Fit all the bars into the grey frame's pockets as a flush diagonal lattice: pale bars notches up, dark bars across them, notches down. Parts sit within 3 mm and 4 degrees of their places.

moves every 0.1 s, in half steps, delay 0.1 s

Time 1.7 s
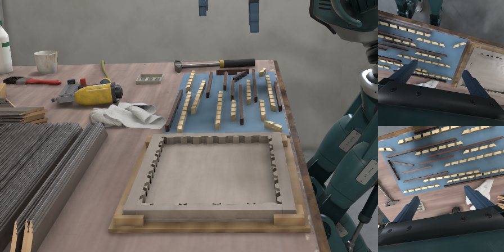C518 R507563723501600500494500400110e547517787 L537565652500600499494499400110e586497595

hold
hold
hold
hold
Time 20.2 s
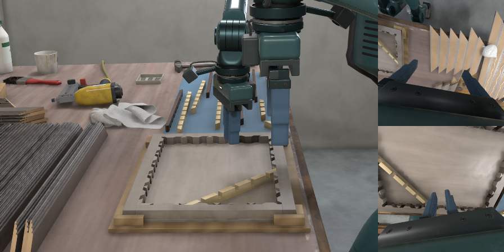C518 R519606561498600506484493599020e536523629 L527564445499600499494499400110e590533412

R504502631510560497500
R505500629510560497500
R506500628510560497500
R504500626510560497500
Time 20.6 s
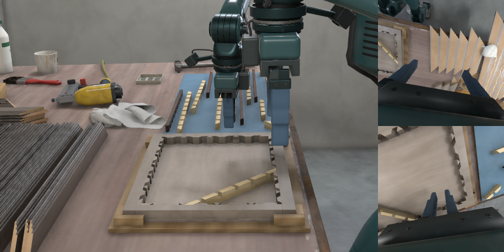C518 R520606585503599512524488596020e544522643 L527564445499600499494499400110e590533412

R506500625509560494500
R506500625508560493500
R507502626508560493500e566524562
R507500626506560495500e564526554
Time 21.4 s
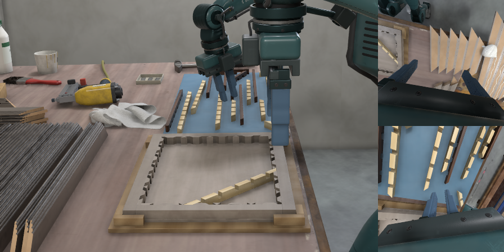C518 R522606640524597510588474539020e571531671 L527564445499600499494499400110e590533412

R506502608503554492500e526508512
R504504591502546494500
R502504564501530496500
R502508537501518496500
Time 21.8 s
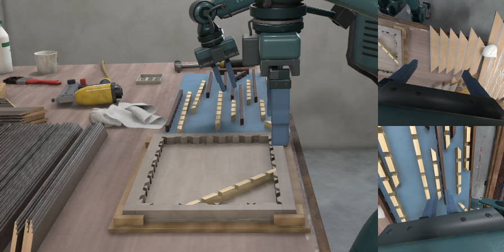C518 R523606663531595500595469501020e578534674 L527564445499600499494499400110e590533412

R498514516
R499520504
R500520500
R500514500
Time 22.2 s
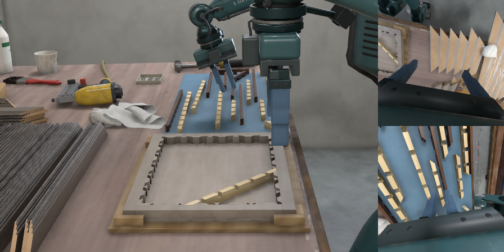C518 R523609668533594497594467493020e577535674 L527564445499600499494499400110e590533412

R498508499
R498506499
hold
hold
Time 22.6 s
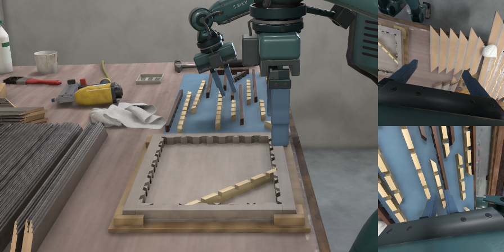C518 R523611668533594498594467494020e576536674 L527564445499600499494499400110e590533412

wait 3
R507506500
R514514501
R514526501e511516506
R508534499e503518502
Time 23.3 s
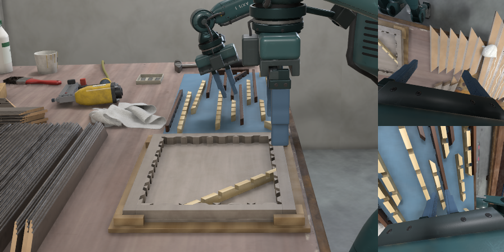C518 R524613668533594498594467494020e577536674 L527564445499600499494499400110e590533412

R503538500e496516499
R500536500
R500526500
R500516500
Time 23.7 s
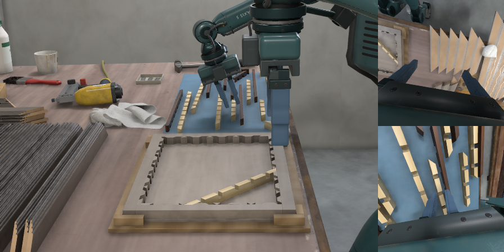C518 R525621668533594498594467494020e577540674 L527564445499600499494499400110e590533412

R500508500
hold
R500500500500500500480
hold
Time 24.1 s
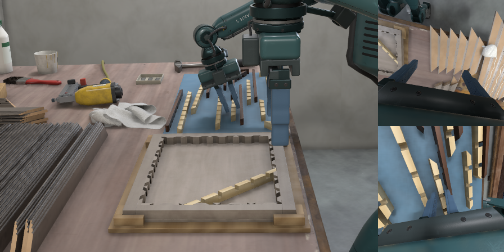C518 R525623668533594498594467494020e576541674 L527564445499600499494499400110e590533412

hold
hold
hold
hold
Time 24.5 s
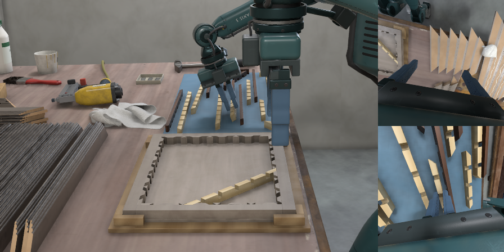C518 R525622668533594498594467494011e576540674 L527564445499600499494499400110e590533412

R500504500500500513500
R499500502502500524500
R496500502503502530500
R497500500503502530500
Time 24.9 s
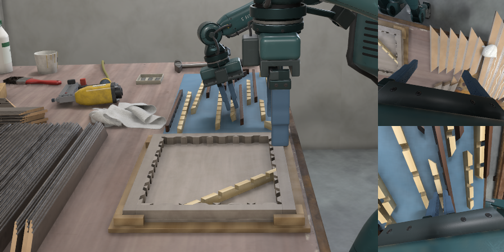C518 R525622668522598499597478493011e584541677 L527564445499600499494499400110e590533412

R497500500501500531500
R497502500501498528500
R498500499501500516500
R498500499499500504510
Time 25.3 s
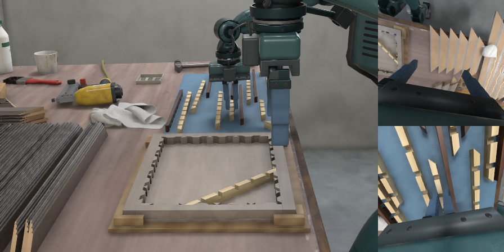C518 R524622668502600500600498493011e593542679 L527564445499600499494499400110e590533412

R499500502500500500507
R500500500500500500500
hold
R500502500
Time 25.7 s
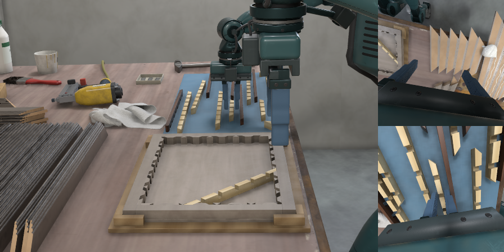C518 R524622668500600500600500493018e595542679 L527564445499600499494499400110e590533412

R500508500
R500512500
R500512500
R502508501
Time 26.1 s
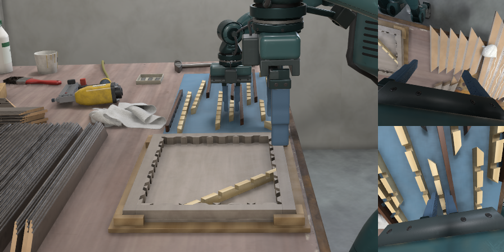C518 R524624668500600500600500493018e594542679 L527564445499600499494499400110e590533412

R502504501
R500502500500500500482
hold
hold
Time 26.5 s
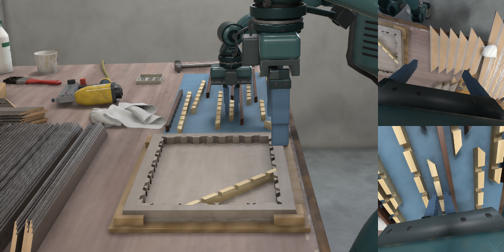C518 R524625668500600500600500493012e594542679 L527564445499600499494499400110e590533412

hold
R500496500
R500482500
R500462497500498500500
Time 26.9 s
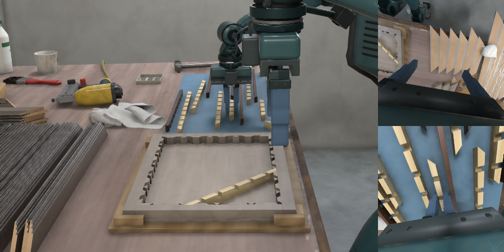C518 R524624668500600500600500493011e594542679 L527564445499600499494499400110e590533412

R493438482500484500500
R485424464500468503500
R472440441499450504500
R465466423499434504500e459482491
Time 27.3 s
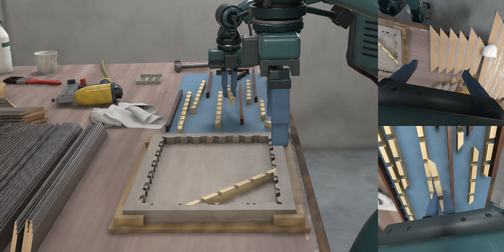C518 R522610663498600500599502510011e595541679 L527564445499600499494499400110e590533412

R463486417499428504500e447476487
R463492417499426504500e444482485
R463496417496426505500
R464500415495428504500
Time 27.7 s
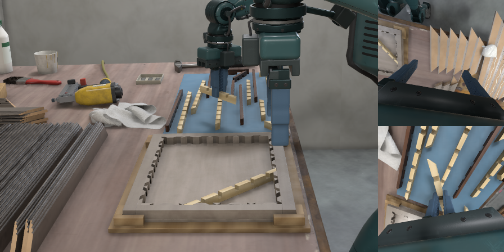C518 R514607645496600497580505560011e585537677 L527564445499600499494499400110e590533412

R464500415495428504500
R464500415495428504500
R464500415496426502500
R466500416496426502500e435490460
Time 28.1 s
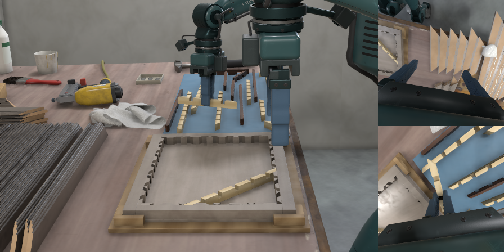C518 R506607626497600491536509593011e572536672 L527564445499600499494499400110e590533412

R466500416494428501500
R466498416494428501500
R467502417494426501500
R468504420496428499500
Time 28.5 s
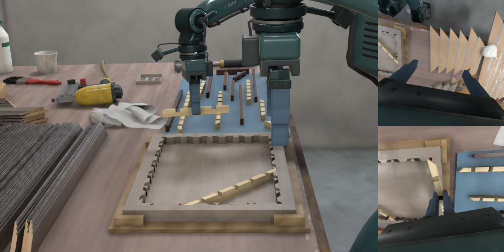C518 R499607608503599487482513597011e557535662 L527564445499600499494499400110e590533412

R470506427496436499500
R476510436497444498500
R484514458497460498500
R490516477498478499500
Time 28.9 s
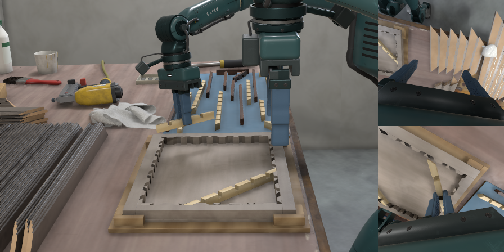C518 R493609593510599487440517579011e544538649 L527564445499600499494499400110e590533412

R494520491499492502500
R498522496
R500520500500500500500
R500514503
